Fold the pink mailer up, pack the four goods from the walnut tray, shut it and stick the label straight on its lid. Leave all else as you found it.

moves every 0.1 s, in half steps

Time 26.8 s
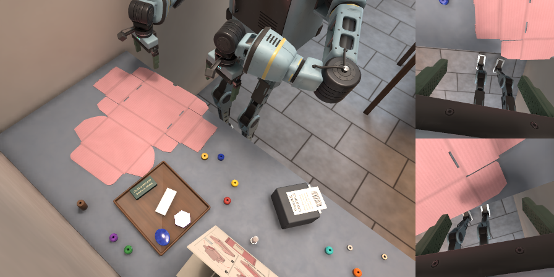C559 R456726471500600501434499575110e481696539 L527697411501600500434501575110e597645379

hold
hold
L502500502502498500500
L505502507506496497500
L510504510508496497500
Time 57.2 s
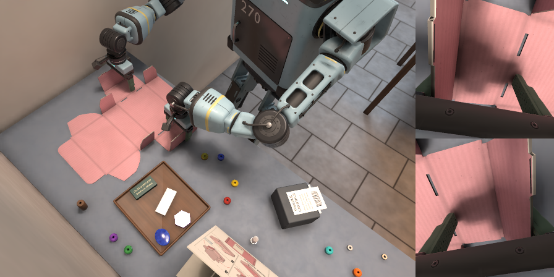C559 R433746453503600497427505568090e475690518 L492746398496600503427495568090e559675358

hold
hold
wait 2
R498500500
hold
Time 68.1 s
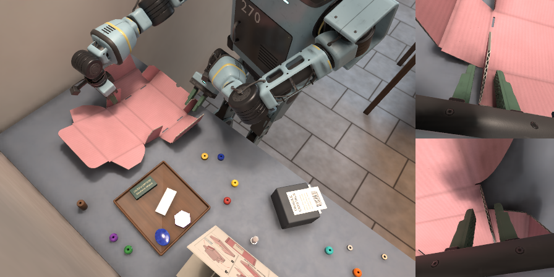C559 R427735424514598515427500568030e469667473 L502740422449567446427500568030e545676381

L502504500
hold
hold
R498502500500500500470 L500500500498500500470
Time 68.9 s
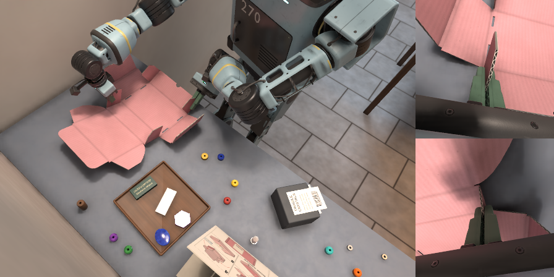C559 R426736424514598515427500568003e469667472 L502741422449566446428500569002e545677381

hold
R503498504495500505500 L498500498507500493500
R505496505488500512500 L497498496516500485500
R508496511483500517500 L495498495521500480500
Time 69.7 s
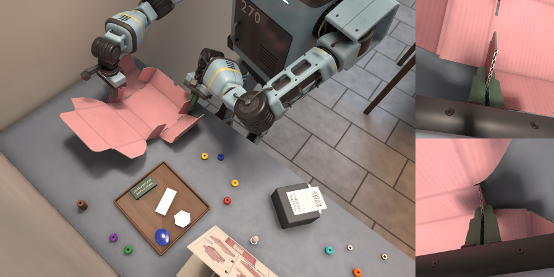C559 R429733427491599492428499569002e468681501 L501740420470590468428500569002e548672369

R518498519465500533500 L490500488543500458500e516486463
R520500519465500533500 L488502488543498458500
R519502517465498535500 L488504488543498458500
R519506517464498535500 L488506488543500458500
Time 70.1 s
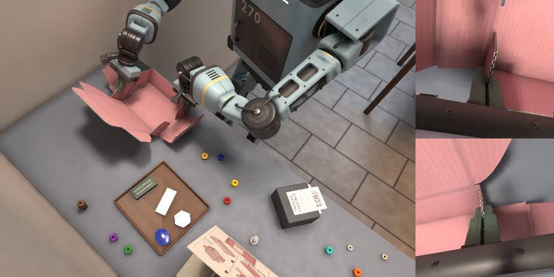C559 R433732432466587466428499570002e475689524 L499739418501600501428500569002e551671363

R517510517464498535500 L490506490536500463500
R517512517464498535500 L491506494529500470500
R517514515465498533500 L495504497517500483500
R517514513469498530500 L498504498507500493500
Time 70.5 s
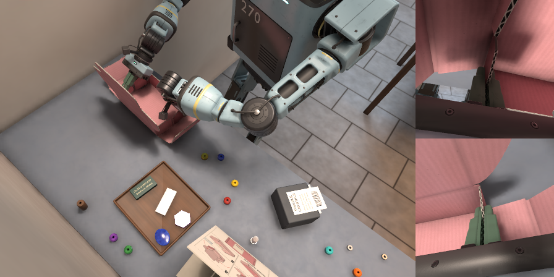C559 R436734436445562443428500569002e488695540 L497740416521595522428500569002e550672366

R514512510476500523500
R511512504482498515500 L500504502504498497500
R506508501491498508500
R506508499495498505500
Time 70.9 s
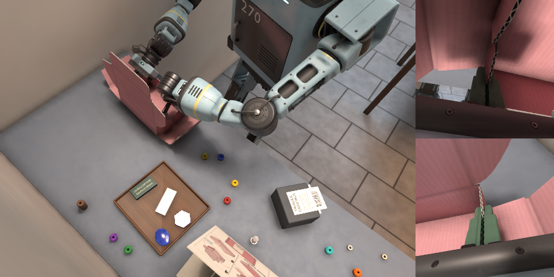C559 R438735437439548437428500570002e498699544 L497740416521595522428500569002e550672366

hold
hold
L498504502504500497540
L498504502504500497540
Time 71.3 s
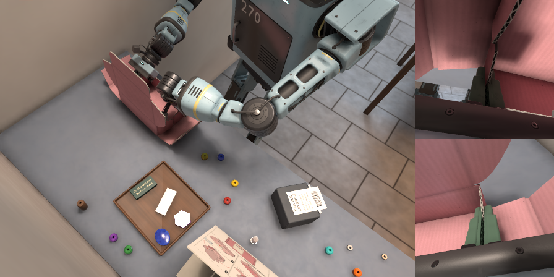C559 R438735437439548437428500570002e498699544 L497740416522595522428500569002e550672366

R504508499 L500502502502500498540
L500500500500500498528
hold
hold
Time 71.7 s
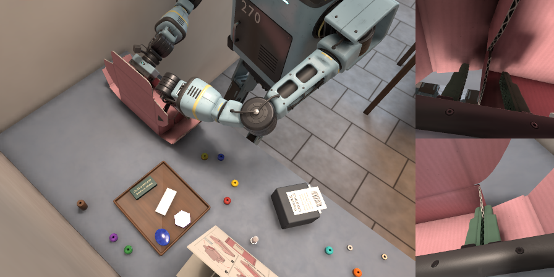C559 R439734437439547436427500569002e499699544 L497740416523595523428500569048e550673366

L498494498498500502500
L495478495490502512500
L490458488480504522500
L487436482471504530500e496452466
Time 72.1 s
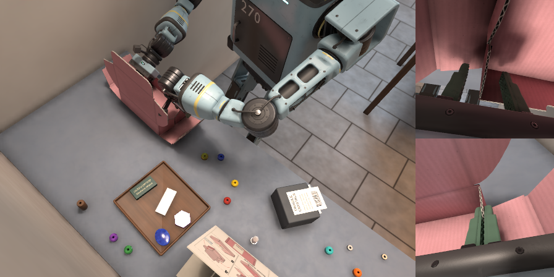C559 R439734437439547436427500569002e499699544 L496736415515598515429500570048e550670363

L490422475467502532500e497442462
L504422465469500530500e507446458
L522434453472500527500e522456451
L538460440476500525500e537470447
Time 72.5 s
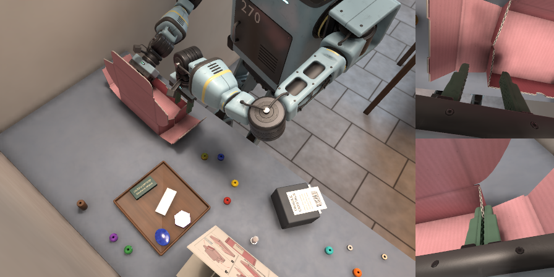C559 R439734437439547436427500569002e499699544 L496721409494600495429500571048e552658354

L549480432478500522500e551480444
L555492429479500520500e558486447
L553496432479500520500
L550506428474500525500
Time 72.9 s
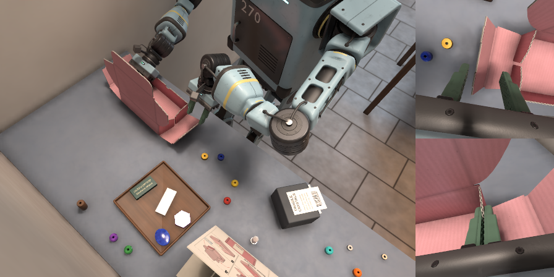C559 R439734437439547436427500569002e499699544 L508717392476594476430500571048e565655342

L538518430470500528500
L520540442476500523500
L503560459483500517500e524526498
L492578477e506534509
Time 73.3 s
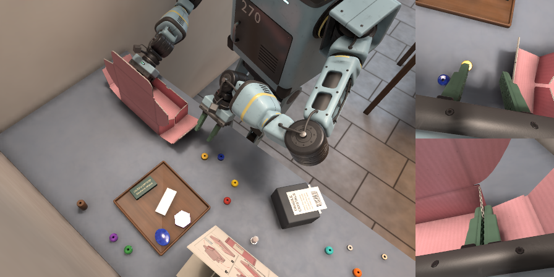C559 R439734437439547436427500569002e499699544 L514725380460583460430500571048e575659338

L486580492e497538517
L490574500500500500500e495538519
L489556508e490530522
L476534527e473524529
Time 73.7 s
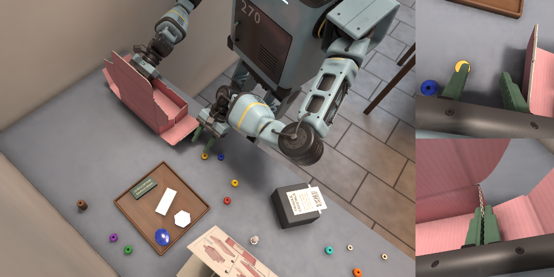C559 R439735437439547436427500569002e499699544 L512739379459582459429500571048e574666342

L464514539e461518533
L468506536e466512528
L478496524502500502500
L480474522510500510500
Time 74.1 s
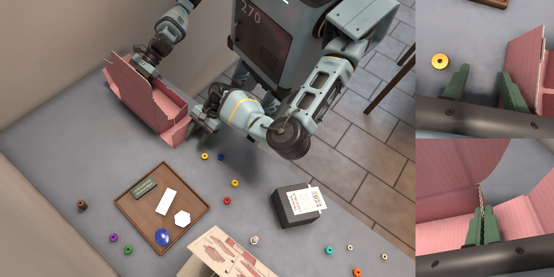C559 R439735438439547436428500569002e498699544 L506742385460582460429500570047e567669347

L474460527517502517500
L469460534520502521500
L466466537522502522500
L469470532524504522500e512498490
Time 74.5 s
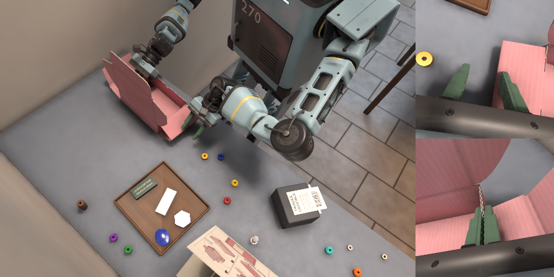C559 R438735438439548437428500570002e498699544 L501734390449580469430481569047e570668345

L471472532525504524500e516498489
L476472527522502522500
L476474525520502519500
L472482525517500517500
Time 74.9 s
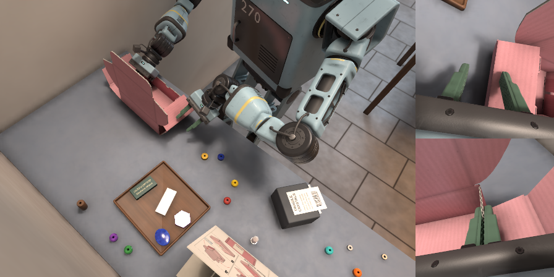C559 R439735438439548437428500569002e498699544 L496729395437575482435462565048e573669343

L467492530515500514500
L461502533510500508500e475512521
L459508534
L459512530495500497500
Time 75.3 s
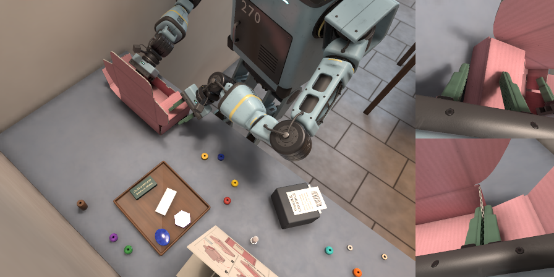C559 R439735438439548436428500569002e498699544 L487728403431571488439450561048e569672348

L464514525488500488500
L474518513478500480500
L482522503472500470500e437480546
L487528496468500467500e438478550
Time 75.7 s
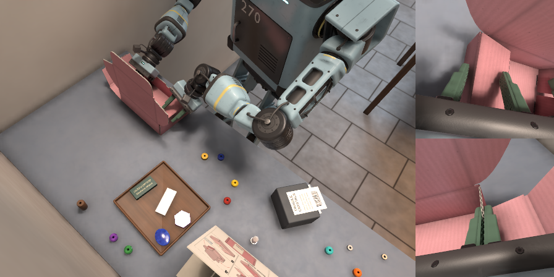C559 R439735438439548437428500569002e498699544 L481731406442578477433469567049e557670357

L488530490468500469497
L493534483473500474496
L494532479480500481500
L498530478490500488503
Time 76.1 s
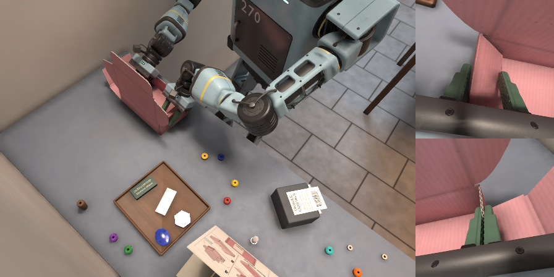C559 R439735438439548437428500569002e498699544 L480737404456582463430495571045e548669366

L501524482495500495500
L500514490
hold
L500502498500498498500
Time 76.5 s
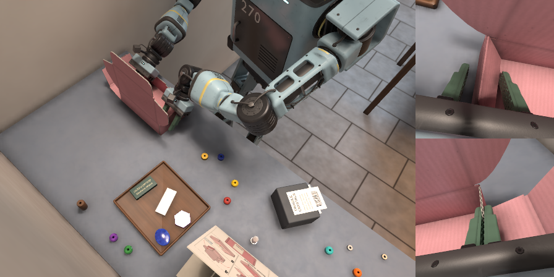C559 R439735438439548437428500569002e498699544 L480741401459582460430500571048e548670367

hold
hold
hold
L505502493500500500461
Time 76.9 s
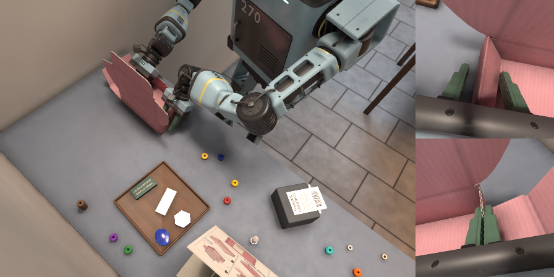C559 R439735438439548436428500569002e498699544 L480741401459582460430500571047e548670367

L508504490
hold
L504502489
hold
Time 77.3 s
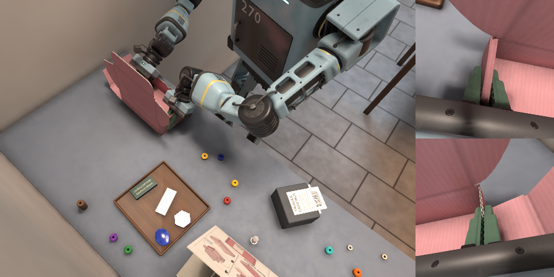C559 R439735437439547436428500569002e499699544 L481741399460582460429500571012e549670365

hold
hold
hold
hold
